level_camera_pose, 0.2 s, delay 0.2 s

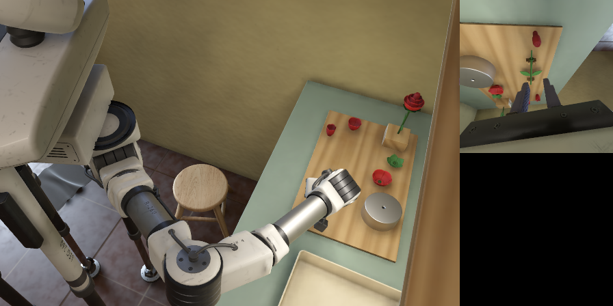R 247 874 573, 8 85 52, -99 1 14, 28. Base. Camera 998, 0 78 63, 100 0 0
R562719393508585552401501514028 B500500500

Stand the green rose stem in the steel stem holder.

R567724396521581554407501536028
